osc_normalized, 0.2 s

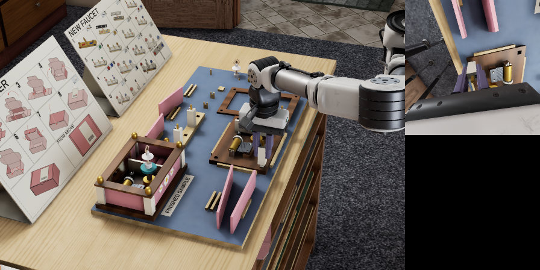R 512 195 74, 0 0 -100, 98 19 0, 18. Base. Camera -72 1401 1060, 44 -69 -57, -86 -52 -2

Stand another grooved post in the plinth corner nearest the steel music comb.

[-0.001, 0.002, -0.031, 0.000, 0.000, 0.000, 0.82, 0.000, 0.000, 0.000]
